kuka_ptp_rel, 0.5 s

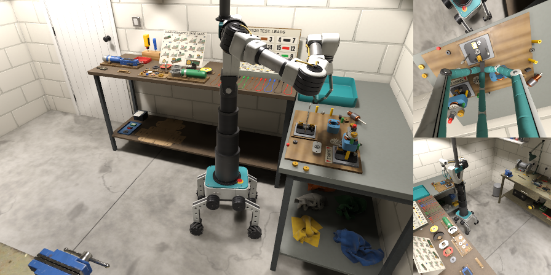R joints 72 45 -75 128 80 -99 56, 463 -124 1043, 1 0 -100, 91 42 1, 5, tips 0 -11 198, 9 6 199, -4 2 197. Torso joints 477. Base. Camera 22 -1445 1658, -9 83 -54, 100 9 -2

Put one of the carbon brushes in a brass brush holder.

PTP_REL {A1 -8.65, A2 0.76, A3 -7.99, A4 0.30, A5 -13.51, A6 6.69, A7 -10.49}
GRIP(2.5)
SET_index({index_x 1.2, index_y -0.4, index_z 0.9})
SET_middle({middle_x -1.8, middle_y 0.6, middle_z 1.1})
